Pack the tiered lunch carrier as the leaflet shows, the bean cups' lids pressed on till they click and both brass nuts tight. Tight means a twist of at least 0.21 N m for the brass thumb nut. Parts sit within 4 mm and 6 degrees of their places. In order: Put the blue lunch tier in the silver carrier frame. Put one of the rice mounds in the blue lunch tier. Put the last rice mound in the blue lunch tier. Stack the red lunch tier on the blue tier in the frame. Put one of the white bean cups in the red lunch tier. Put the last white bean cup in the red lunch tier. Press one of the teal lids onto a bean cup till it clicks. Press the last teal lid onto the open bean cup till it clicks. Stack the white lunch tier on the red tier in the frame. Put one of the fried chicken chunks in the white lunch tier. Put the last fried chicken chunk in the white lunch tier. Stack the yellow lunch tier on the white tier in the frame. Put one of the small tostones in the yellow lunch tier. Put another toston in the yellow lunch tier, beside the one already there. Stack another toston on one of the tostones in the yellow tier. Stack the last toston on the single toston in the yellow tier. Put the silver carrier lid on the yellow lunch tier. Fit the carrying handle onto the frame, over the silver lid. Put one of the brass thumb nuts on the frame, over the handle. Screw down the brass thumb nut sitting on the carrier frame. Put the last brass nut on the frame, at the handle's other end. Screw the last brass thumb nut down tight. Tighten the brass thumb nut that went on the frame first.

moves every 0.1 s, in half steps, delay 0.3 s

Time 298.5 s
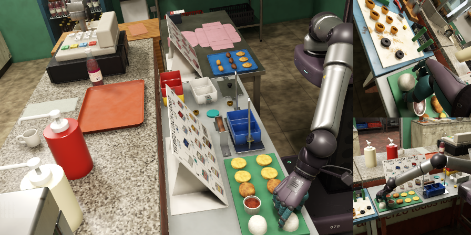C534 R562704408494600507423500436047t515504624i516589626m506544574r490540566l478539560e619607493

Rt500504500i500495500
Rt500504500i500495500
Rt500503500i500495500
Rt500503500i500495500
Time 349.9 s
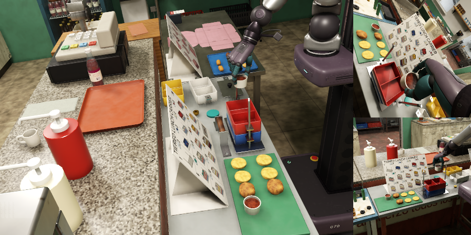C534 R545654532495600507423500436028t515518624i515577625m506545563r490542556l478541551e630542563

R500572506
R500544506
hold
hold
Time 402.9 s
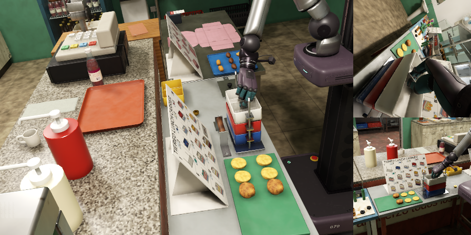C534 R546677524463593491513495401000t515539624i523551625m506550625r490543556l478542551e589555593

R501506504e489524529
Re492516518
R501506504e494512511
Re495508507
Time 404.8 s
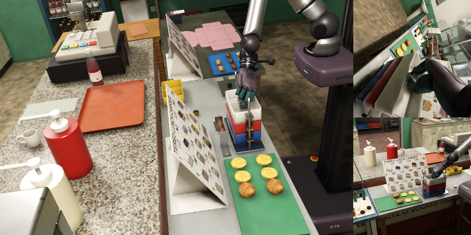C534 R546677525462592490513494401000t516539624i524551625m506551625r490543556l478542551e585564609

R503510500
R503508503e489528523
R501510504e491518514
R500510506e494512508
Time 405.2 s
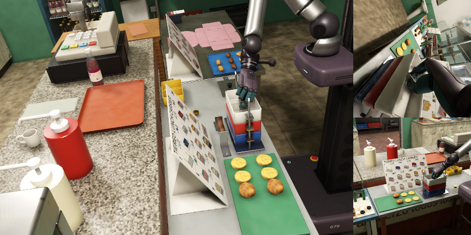C534 R545678524459590489513494401000t516539624i524550625m506550625r490543556l478542551e583571617

Re494512505
Re496510504
Re496510504
Re494510503
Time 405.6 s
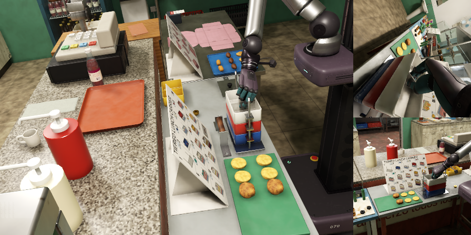C534 R546678524458590489513494401000t515539624i524550625m506550625r490543556l478542551e582573619

Re494510503
Re494510503
Re494510503
hold
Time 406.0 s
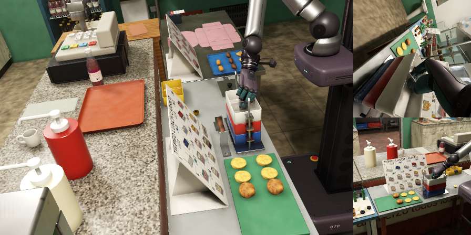C534 R546678524458590489513494401000t515539624i524550625m506550625r490543556l478542551e582574620

hold
R501508504t504527488i495485492m498486492
R501506504t502512496i498493497m499494497
R501494504t500499500i499501500m500501500
R501476504t500498500i497503500m500503500
R500442503t500495500i500504500m500504500e561410440
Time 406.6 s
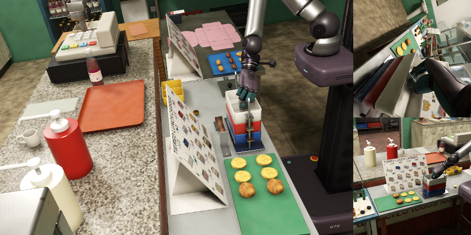C534 R545678524457590489513494401000t515539624i527550625m507550625r490543556l478542551e582574620

R501406499500502500500t500488500i500512500m500513499r500499504l500499503e598380415
R506382492500504500500t500491500i499514499m499514499r500499503e629370395
R510372481499506499500t500495501i499509500m500509500r500498506l501498506e645382383
R511374461496514498500i499502500m500502500r500499504l500499503e641406384
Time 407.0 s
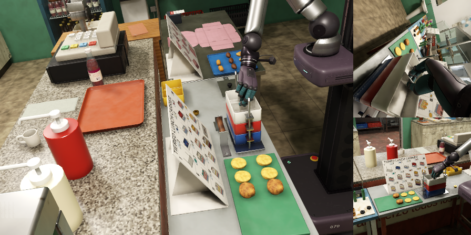C534 R545673525458590489513494401005t515535624i525555625m507555626r490543556l478541551e585567615

R512384438493520498500t500501500
R517418412490530495500r500500502l500500502
R521452389489538494500t500495500i500505500m500505500r500500502
R524482374488544492500t500483500i500517500m500517500r500500502
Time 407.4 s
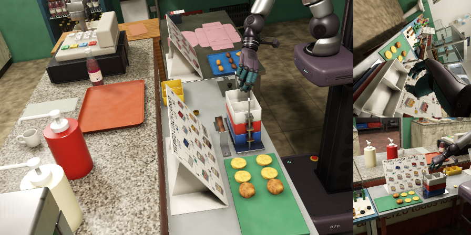C534 R546654521458590491508493401024t515528625i524566625m507566625r490541562l478539556e607548598

R523498367489546491500t500494500i500505500m500505500r500500502l501500502
R524508365489546488500t500488500i500512500m500511500
R524516365491546487500t500487500i500513500m500512500
R524524368494546484500r500499501
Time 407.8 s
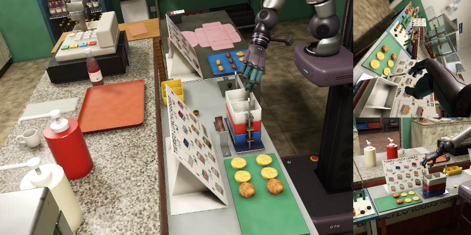C534 R549646504459591494487488402042t515519625i524576626m507576625r490541564l478539558e614543587

R524534371495546483500
R522546375497544479500
R524558377498542477500
R522570384498540477500
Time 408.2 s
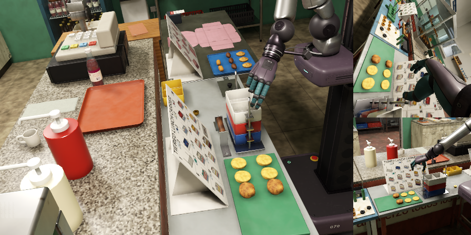C534 R552648482466594499461485409068t515506625i524589626m507588625r490540566l479539559e601547577

R521582392498538477500
R518596403500534479500
R516608416500530482500
R514620431499524484500
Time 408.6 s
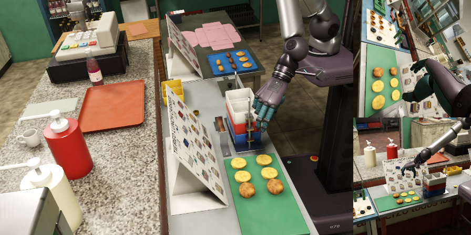C534 R556658462479598505440491421070t515504625i524589626m507589625r490540566l479539559e585558559

R511626447499518487500
R509626462499514493500
R506618476499510496500
R505596488
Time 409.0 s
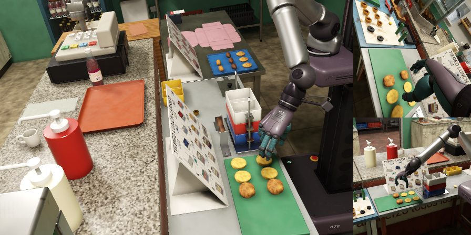C534 R558676448491599507427498432070t515504625i524589626m507589625r490540566l479539559e577573541

R503570495499502499500
R503542500
R501520501
hold
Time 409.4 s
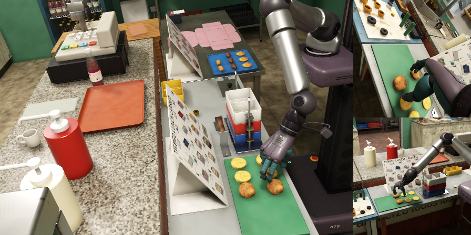C534 R559694444494600508423500436070t515504625i524589626m507589625r490540566l479539559e574586530

hold
hold
hold
Ri500501500m500499500
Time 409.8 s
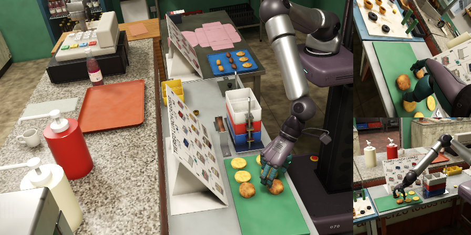C534 R559698444495600507423501436070t515504625i524589626m507589625r490540566l479539559e574589528

Rt500496500i498505500m499487496
Rt500490500i495511500m498466481
Rt500486499i494512499m499460463
Rt500488498i494510498m501471460
Rm501488473
hold
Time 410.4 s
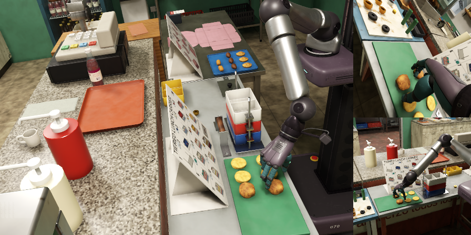C534 R559698444495600507423500436069t515497625i520599626m505563613r490540566l479539559e574589528

Rm500499494
Rm500500495
R501504501t500516502i499489502
R503516500
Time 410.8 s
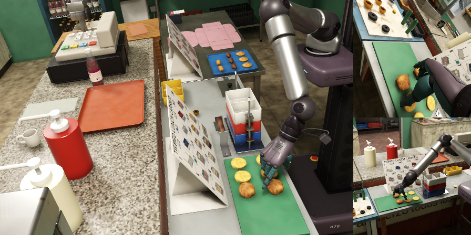C534 R559698444495600507423500436072t515488623i516606624m506543578r490540566l479539559e574589528

R503530500t500513501i500487501
R503540500499500501500t500503500i500496500e492532488
R503542500t500501500i500497500
R504538502t500502500
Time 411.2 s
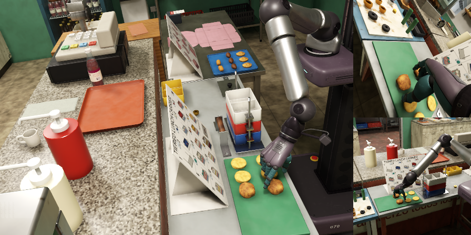C534 R559699444495600507423500436053t515502625i515595626m506543574r490540566l479539559e574590528

R503526503t500507500i500495500m500500499r500501498l500500499
R503516503t500503500i500497500m501500500r500501500l500500501
R501506501t500503500i500497500m500500501
R503502500t500502500i500497500m500500501r500500501l500500501
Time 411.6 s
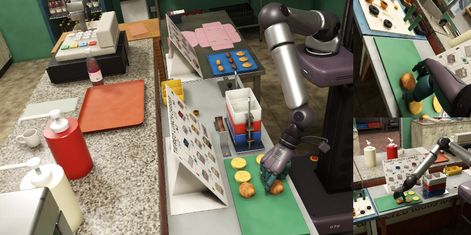C534 R559706443494600507423500436047t515505625i515591626m506543574r490540566l479539559e573595526

hold
R501498501t500502500i500497500
R500498503t500502500i500497500
Rt500502500i500497500
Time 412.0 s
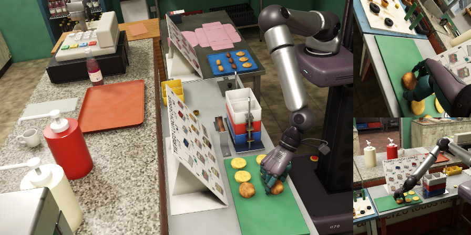C534 R560708443494600507423500436041t515509625i515586626m506543574r490541566l479539560e572596525

Rt500503500i500496500
hold
Rt500503500i500501500
Rt500502500i500498500l500500499
Rt501506499i501493499m500500498r500500498l500500498
Rt501510499i501487499m500500497r500500497l501500497
Ri501489499m500500497
Rt500512499i501488499m500500497r500500497l501501497
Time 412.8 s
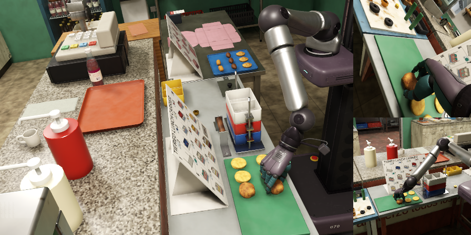C534 R559708443494600507423500436036t515512625i515583626m506543574r490541566l479539560e572596525

Rt500513499m500500497r500500497
Rm500500497l500500498
Rm500500497r500500497l500500498
hold
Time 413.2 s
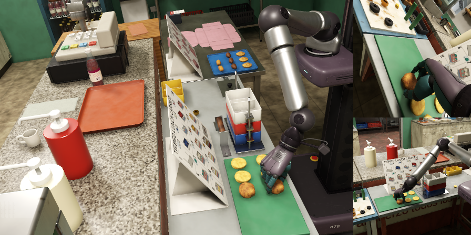C534 R559708443494600507423500436033t515513625i515579625m506544570r490540562l479540556e572596525

Ri501488498m500500497r500501497l500501498
R501490501
R501476501t501512498m500500497r499501498l500501498
R503448503
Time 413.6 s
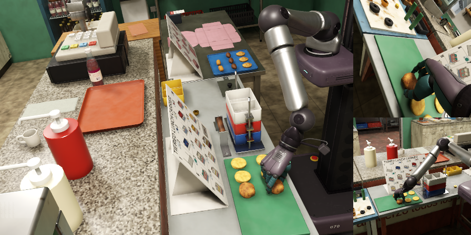C534 R559708443494600507423500436032t515514625i515579625m506544567r491540559l479540554e572596525

R501414504
R501384510i500489499m500501499r500501499
R499364517
R497356530
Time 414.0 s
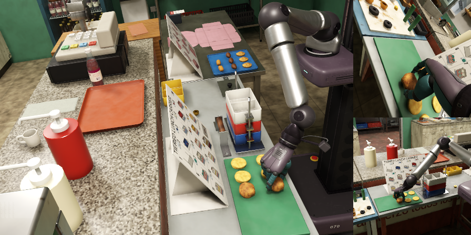C534 R559703443494600507423500436032t515514624i516578625m506544564r490541557l478541552e573594526

R497356538
R493360552
R491366565
R489374580
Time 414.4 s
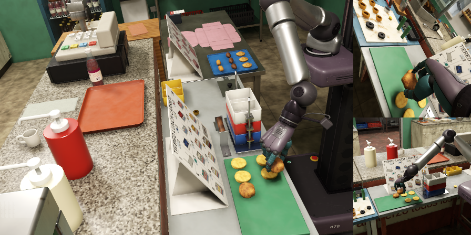C534 R559682446494600506423499436032t515514624i514579625m506545563r490542556l478541551e575581534

R488384594
R484398608
R484412620
R482428629
